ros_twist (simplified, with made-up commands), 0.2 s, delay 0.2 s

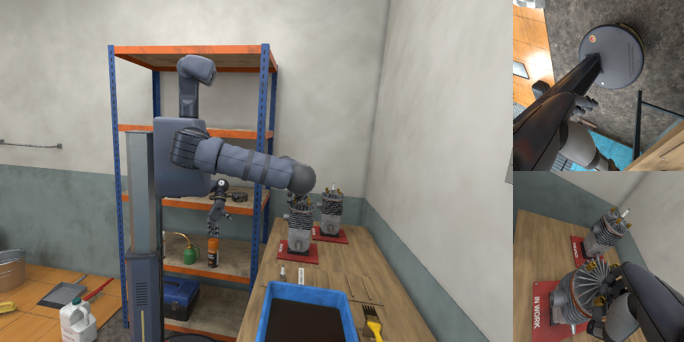R 520 79 254, 0 0 -100, 87 50 0, 10, tips 17 29 106, 18 65 108, 6 44 72, -10 41 63, -21 39 57. L 199 149 119, 26 -88 -40, 57 -20 80, 96, tips 15 12 123, 21 -106 124, 4 -106 125, -13 -107 122, -28 -104 102. Base. Camera 116 -969 602, 20 96 -18, 98 -19 5

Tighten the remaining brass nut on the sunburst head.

right_twist: {linear: {x: 0.001, y: -0.005, z: -0.001}, angular: {x: 0.00, y: 0.00, z: 0.00}}
right_gripper: {position: 0.005}
right_thumb: {thumb_x: -0.001, thumb_y: 0.018, thumb_z: -0.003}
right_index: {index_x: 0.001, index_y: -0.020, index_z: -0.004}
right_middle: {middle_x: 0.000, middle_y: 0.000, middle_z: 0.000}
right_ring: {ring_x: 0.000, ring_y: -0.005, ring_z: 0.005}
right_little: {little_x: 0.000, little_y: 0.000, little_z: 0.000}
left_twist: {linear: {x: 0.000, y: 0.000, z: 0.000}, angular: {x: 0.00, y: 0.00, z: 0.00}}
left_gripper: {position: 0.096}
left_thumb: {thumb_x: 0.000, thumb_y: 0.000, thumb_z: 0.000}
left_index: {index_x: 0.000, index_y: 0.000, index_z: 0.000}
left_middle: {middle_x: 0.000, middle_y: 0.000, middle_z: 0.000}
left_ring: {ring_x: 0.000, ring_y: 0.000, ring_z: 0.000}
left_little: {little_x: 0.000, little_y: 0.000, little_z: 0.000}
cmd_vel: {linear: {x: 0.000, y: 0.000}, angular: {z: 0.00}}
